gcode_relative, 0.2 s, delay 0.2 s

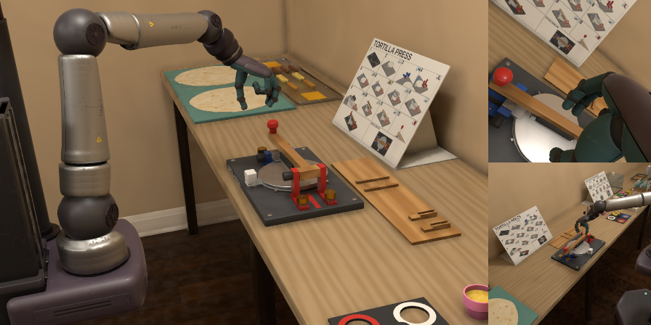R 498 293 221, 1 0 -100, 100 1 1, 49, tips 15 15 124, 24 78 125, 6 79 125, -10 40 66, -21 39 60. Base. Camera 127 -1145 682, 20 90 -39, 97 -25 -7

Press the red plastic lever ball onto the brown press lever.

G91 G1 X-15.4 Y-22.5 Z13.4 A0.0 B0.0 C0.0 S49.1
